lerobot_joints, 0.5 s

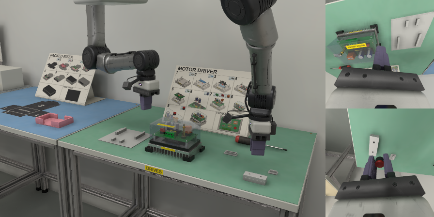R joints 30 67 -89 86 -120 36 -107, 293 -491 950, 1 -1 -100, 62 78 0, 21. L joints -5 -1 -77 100 -5 -100 86, 93 -115 1026, 0 1 -100, -18 98 1, 0. Torso joints 691. Base. Camera -436 -1136 1349, 49 83 -28, 86 -51 1
{"right_j1.pos": 29.8, "right_j2.pos": 66.7, "right_j3.pos": -88.9, "right_j4.pos": 85.6, "right_j5.pos": -119.6, "right_j6.pos": 35.6, "right_j7.pos": -107.2, "right_grip.pos": 22, "left_j1.pos": -4.8, "left_j2.pos": -0.5, "left_j3.pos": -76.8, "left_j4.pos": 100.2, "left_j5.pos": -4.8, "left_j6.pos": -100.1, "left_j7.pos": 86.3, "left_grip.pos": 0, "t1.pos": 691.0, "forward.pos": 0.0, "left.pos": 0.0, "turn_left.pos": 0.0}

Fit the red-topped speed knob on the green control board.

{"right_j1.pos": 29.7, "right_j2.pos": 67.3, "right_j3.pos": -92.1, "right_j4.pos": 111.2, "right_j5.pos": -143.0, "right_j6.pos": 49.7, "right_j7.pos": -109.7, "right_grip.pos": 13, "left_j1.pos": -4.7, "left_j2.pos": -0.5, "left_j3.pos": -76.8, "left_j4.pos": 100.3, "left_j5.pos": -4.8, "left_j6.pos": -100.2, "left_j7.pos": 86.3, "left_grip.pos": 0, "t1.pos": 691.0, "forward.pos": 0.0, "left.pos": 0.0, "turn_left.pos": 0.0}
